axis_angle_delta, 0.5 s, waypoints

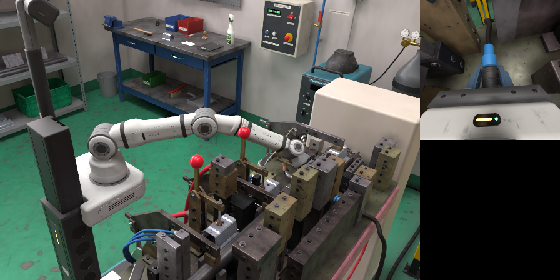R 589 -715 998, 9 -75 -65, -99 0 -14, 38. Base. Camera -597 -1150 1933, 64 58 -51, 68 -73 2

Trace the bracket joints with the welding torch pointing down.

position: 0.0 0.3 0.7; rotation: 0.97 0.24 -0.03 1.3; gripper: 5.2
base: 0.0 0.0 0.0
